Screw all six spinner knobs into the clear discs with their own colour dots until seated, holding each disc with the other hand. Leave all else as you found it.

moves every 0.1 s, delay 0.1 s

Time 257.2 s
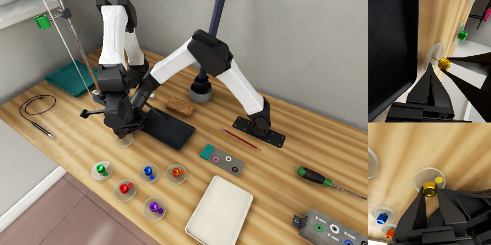C550 R440650358505600499480502598024 L443655361450559437458420457000

hold
R501498499
R502498499498500500500
hold
R501499500
R500501500
R500503501
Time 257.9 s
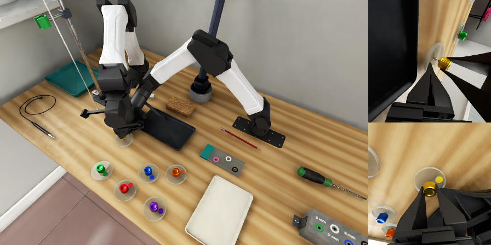C550 R441650358505600498480503598024 L443654361450559437458420457000

R501503500
R500503500500500500500
R500502502501500500500 L512547506509503489500
R502503504
R501505504502500500500
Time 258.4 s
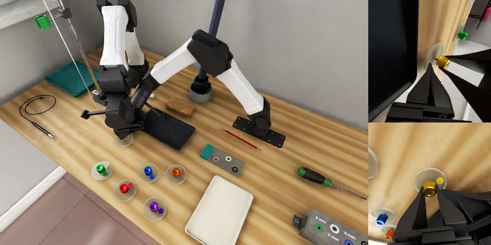C550 R441651358505600497479504598024 L443654361450559437458420457000

R501505504
R501505505503500500500
hold
hold
R501504502501524500500
R500504500501548499500
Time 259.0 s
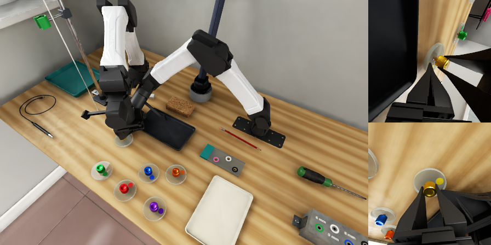C550 R441651358505600497486504599024 L443654361450559437459420457000

R500504501501565499500
R501504501501570498500
R503503501501572497500
R503503500501572497500
R504503500501572497500
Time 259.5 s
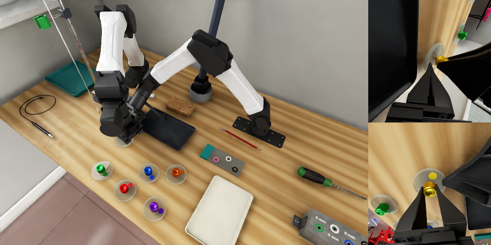C550 R440651359503600493571503571024 L443654361450559437459420457000

R504503500501572497500
R504503499501573496500
R504503499501573496500
R504503498501572496500
R503503498501568497500 L512543505508502490500
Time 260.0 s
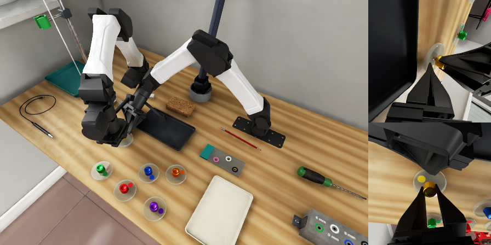C550 R441651359499600493592498460024 L443654361450559437459420457000

R503503499501548498500 L507523502504501494500
R502504499500525499500 L503504499501500499500
L502500497500500500500
R501502499 L503500499
R501493500 L507494507
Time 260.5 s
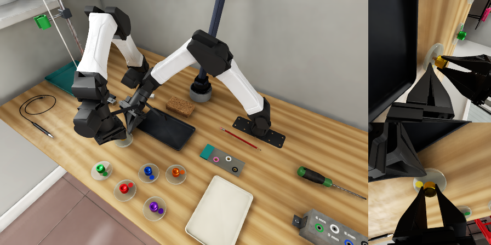C550 R441651359499600494567497426024 L443654361449558436459419459000

R500481499498497499500 L514488511
R498468494488482495500 L526482513501503499500
R496458486476464491500 L536479511501506499540
R492454481465452491500 L543482503503507500540
R490458482460447495500 L543486494506506502540
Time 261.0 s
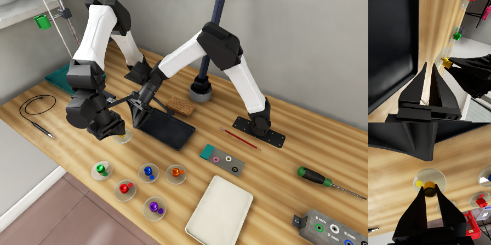C550 R440640356512596476587478455024 L454647363447559439457420459035

R491464484458446502500 L538487487519500510540
R492467485456448508500 L531487484533493518500
R493468485454451513500 L521484480544484524500
R496468486452454517500 L514484481549480526500
R504470489450456521500 L510485483551478525500
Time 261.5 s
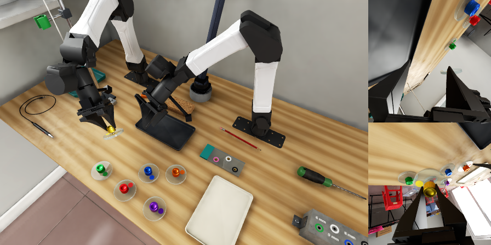C550 R436627350538571440590488543024 L466641356436567462484441421075

R513472492449458524500 L509484485553478524500
R522475496449461526500 L507483484554479523500
R528477498449465526500 L506480484555480523500
R533480500450467526500 L506479483556481522500
R538481501450469526500 L506478482557483521500
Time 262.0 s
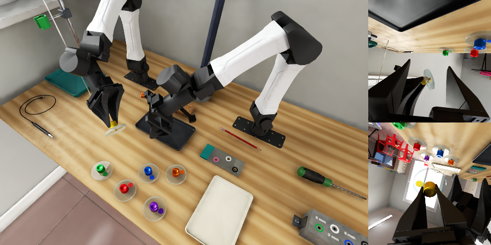C550 R445618348557537427546559566024 L469635349420560493523520405075

R539482503449471526500 L507478481558487519500
R541481504448473526500 L508475480559490518500
R541480506447474526500 L508473478560494516500
R541480506447476524500 L509475477561498513500
R536483506451479521500 L511478476560504508500
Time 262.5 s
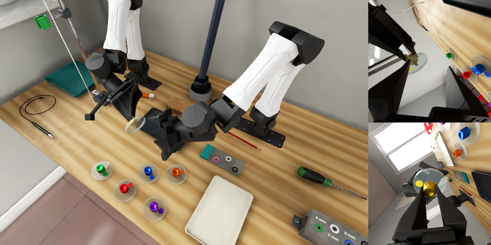C550 R462612349577510437497599512024 L471624341407529522519590461075

R531488505459483517500 L512479476558509504500
R523490504469487513500 L511479477554513498500
R517493504478491509500 L506478480547516494500
R510495503487495505500 L494484492533514493500
L482491504518509495500
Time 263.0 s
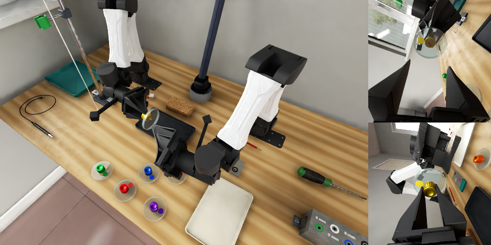C550 R471609351586500449481593469024 L473614333413503550521593531075

L481498509
L484500510
hold
hold
L498500501500500500500
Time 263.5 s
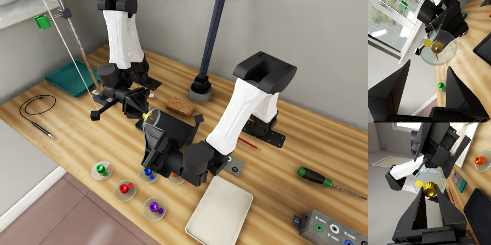C550 R471609351586500449481593468024 L468614335415501553524590537075

hold
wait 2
L495502504
L493504509
L494503516500501500500
L497501521
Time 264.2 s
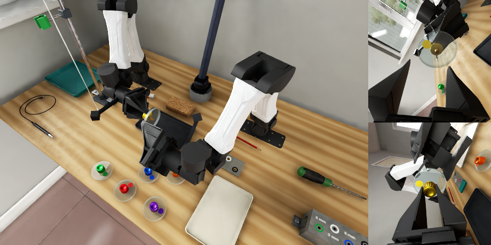C550 R471609351586500449481593468024 L466614338415501553524590536075

L502499522500500500500
L506495520
L506494514
L504495509
L502497505
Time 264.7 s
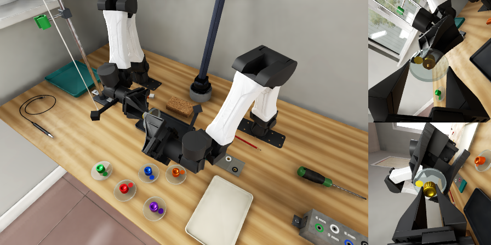C550 R471609351586500449481593468024 L468613345415501553524590536075

hold
hold
L500498501500500500488
hold
L500499502
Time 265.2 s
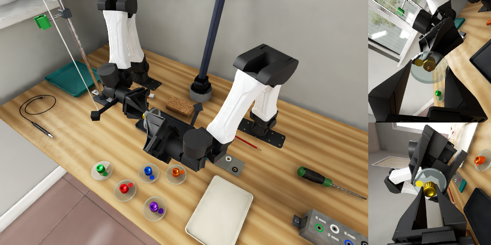C550 R471609351586500449481593468024 L468613345415501553524590536069

hold
L500499501500500500492
hold
L500499502
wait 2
R499498500518499488505 L498496500479500514500
R497500499539499475500 L497494499458500527500
R498500499555498465500 L497494501443501536500
R500501500560498462500 L498496502439502539500
R501505500563498461500 L500500502439501539500
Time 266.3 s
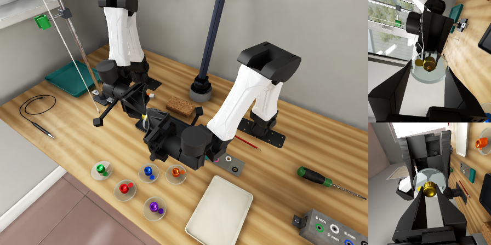C550 R470609350586498449509599512024 L467613345415501553495599490069

R501508501564497461500 L501502502439501539500
R501506502563497461500 L501502502439501538500
R501504502563497461500 L501501501438502539500
R501504503563497461500 L500501500438502539500
R501503503563497461500 L500501499437502539500
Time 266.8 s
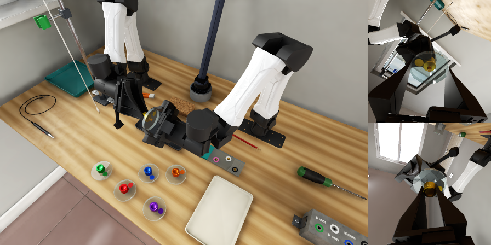C550 R470610350585495448550532580024 L468614345415501553451536420069

R502502504563497461500 L500500499438502539500
R503501504562497461500 L500499499438502539500
R503500504562497462500 L499499498438501539500
R502499504561497462500 L498500498438501539500
R502499504562498461500 L498499497438501539500
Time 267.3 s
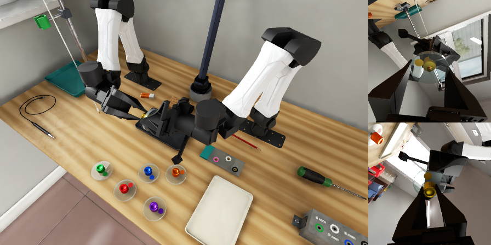C550 R470611351584496446537430562024 L467615345416502554458434438069

R503500504563498461500 L499499496438501539500
R503501503563497461500 L499498495438500539500
R500501503555498465516 L498497497445500535500
R499499502521498487500 L498495497479499514500
R499497501481499512500 L498493498518498490500
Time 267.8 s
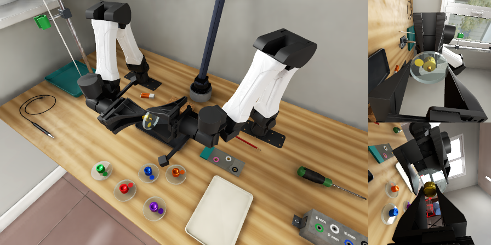C550 R471611352584498445489401487028 L467615344416503554504401512069

R502499500453499529500 L499494497545497473500
R503499499441499537500 L500493497556497465500
R501501498438500539500 L500494500559497463500
R501502499438501540500 L500495500560497463500
R500501498438501540500 L500497500561498462500
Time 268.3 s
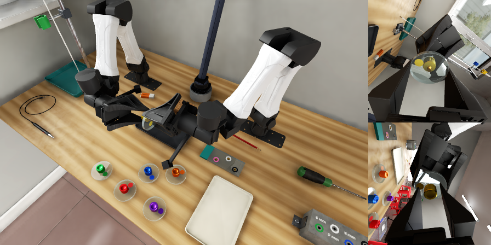C550 R472611352585498447528418549040 L467615344416503554465421450069

R499500498438501539500 L500496500561498463500
R499500498438501539500 L499496500561498463500
R499500498438501539500 L499496501561498462500
R499498498437501539500 L500495501561499462500
R499497498437501539500 L500494500560499463500
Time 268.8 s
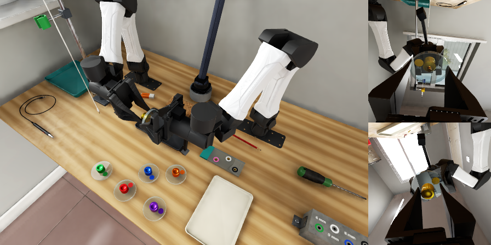C550 R471611351585498448552515584040 L467615345415502553448519416069

R500498499437501539500 L499494500561499463500
R500499500438502538500 L499495500561499462500
R500499501438501538500 L499496500561498462500
R500497502437501539500 L500497500561498461500
R500497502437501539500 L499497500561498462500
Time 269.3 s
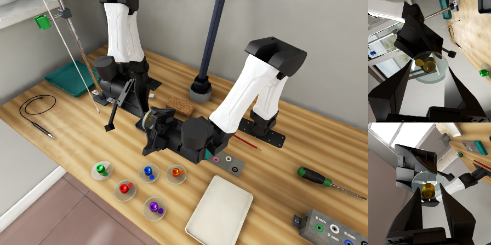C550 R471611350585498448523591535040 L467614345415502553482593467069

R501498503444501534480 L499497499555499466500
R502497501479500513500 L500496498520499488500
R502495499517499488500 L500493497481500513500
R500497498545499471500 L500495500452501531500
R500499498557498464500 L500496501441501538500
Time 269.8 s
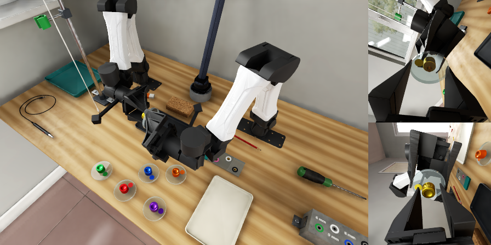C550 R471609350585498448497599490040 L467613345415502553509599510069

R501500499561498463500 L501498501437501540500
R502501500562498462500 L501499500437501540500
R502503502563498462500 L500501500437502540500
R502506503564498461495 L500502500438502539500
R502505504564498461500 L499501499437502539500
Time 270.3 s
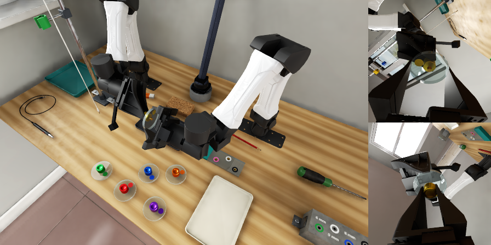C550 R470610350585498447545556570024 L468614346415502553457557430069

R503504504564497461500 L500501498437501540500
R502502504564497461500 L499500498437501540500
R502501504563497461500 L499500498437501540500
R502500504563497461500 L498500498437501540500
R502499504563498461500 L498500497438501539500
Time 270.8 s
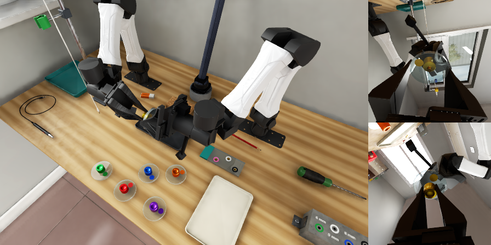C550 R471611351585498447545451575024 L468615345416502554452452427069

R502500505563498461500 L498500497438501539500
R503500505563498461500 L499499497438501539500
R502500503563498461500 L499498496438500540500
R500500502557499465516 L499498496445500536500
R499499501522499486500 L499496498478499514500
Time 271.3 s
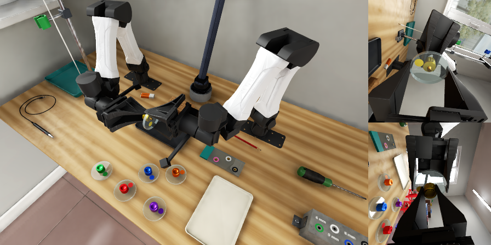C550 R472611352585498447496400498026 L467615344416503554499400503069

R498498500482500511500 L499492498517498490500
R500500499454500529500 L500492497544497473500
R500501498442501536500 L500493497556497466500
R499501498438501538500 L499494499559498464500
R499502498437502539500 L500495499561498462500
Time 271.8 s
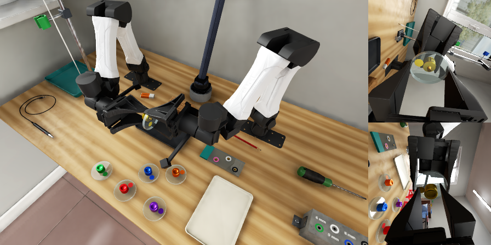C550 R472611352585498448519408534040 L467615344416503554476409466069

R500501498437502539500 L500496500561498462500
R501501498438501539500 L500496501561498462500
R500500498438501539500 L499496501560498462500
R499498498438501539500 L499496501561498462500
R499497499437501538500 L500495500561498463500
